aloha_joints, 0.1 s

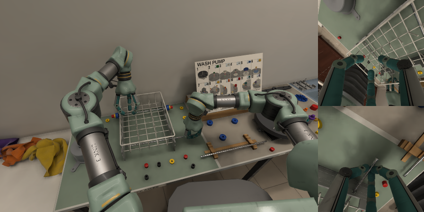R joints 91 13 -100 91 -118 96 41, 496 -4 909, 0 1 -100, -99 -13 0, 3, tips 0 -13 147, 4 5 146, -7 5 144. L joints 106 32 -103 57 -126 146 -33, 546 299 1072, -34 0 -94, 94 -1 -34, 40, tips 0 28 147, 24 -14 147, -24 -14 147. Torso joints 366. Base. Camera 42 176 1571, 72 -3 -69, -6 -100 -2
[1.847, 0.554, -1.795, 0.991, -2.205, 2.547, -0.576, 0.28, 0.000, 0.028, 0.147, 0.024, -0.014, 0.147, -0.024, -0.014, 0.147, 1.594, 0.223, -1.739, 1.584, -2.058, 1.676, 0.719, 0.02, 0.000, -0.013, 0.147, 0.004, 0.005, 0.146, -0.007, 0.005, 0.144, 0.366, 0.000, 0.000, 0.000]

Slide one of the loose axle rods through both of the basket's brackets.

[1.847, 0.554, -1.795, 0.991, -2.205, 2.547, -0.577, 0.29, 0.000, 0.028, 0.147, 0.024, -0.014, 0.147, -0.024, -0.014, 0.147, 1.591, 0.221, -1.738, 1.581, -2.057, 1.672, 0.716, 0.00, 0.000, 0.001, 0.140, -0.009, -0.005, 0.136, 0.004, -0.002, 0.136, 0.366, 0.000, 0.000, 0.000]
